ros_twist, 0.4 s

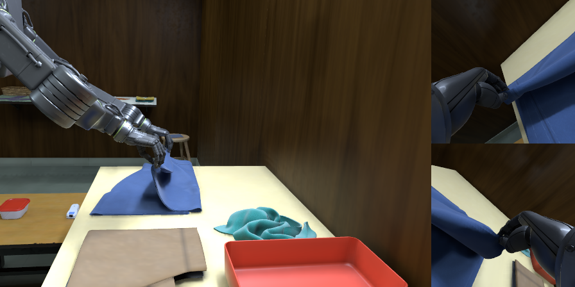R 480 -129 146, 29 -4 -96, 94 -17 29, 0, tips 11 41 101, 18 50 105, 4 51 105, -11 44 103, -23 46 92. L 603 280 78, 29 -6 -95, -94 18 -30, 0, tips 12 -42 101, 20 -51 106, 4 -51 106, -10 -43 102, -23 -45 92. Base. Camera 288 -1151 454, 34 91 -23, 94 -34 4

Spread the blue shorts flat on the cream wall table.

right_twist: {linear: {x: -0.082, y: 0.014, z: -0.061}, angular: {x: -0.05, y: -0.22, z: 0.01}}
right_gripper: {position: 0.000}
right_thumb: {thumb_x: 0.000, thumb_y: 0.000, thumb_z: 0.000}
right_index: {index_x: 0.000, index_y: 0.000, index_z: 0.000}
right_middle: {middle_x: 0.000, middle_y: 0.000, middle_z: 0.000}
right_ring: {ring_x: 0.000, ring_y: 0.000, ring_z: 0.000}
right_little: {little_x: 0.000, little_y: 0.000, little_z: 0.000}
left_twist: {linear: {x: -0.020, y: 0.005, z: -0.024}, angular: {x: -0.05, y: -0.23, z: -0.01}}
left_gripper: {position: 0.000}
left_thumb: {thumb_x: 0.000, thumb_y: 0.000, thumb_z: 0.000}
left_index: {index_x: 0.000, index_y: 0.000, index_z: 0.000}
left_middle: {middle_x: 0.000, middle_y: 0.000, middle_z: 0.000}
left_ring: {ring_x: 0.000, ring_y: 0.000, ring_z: 0.000}
left_little: {little_x: 0.000, little_y: 0.000, little_z: 0.000}
cmd_vel: {linear: {x: 0.000, y: 0.000}, angular: {z: 0.000}}
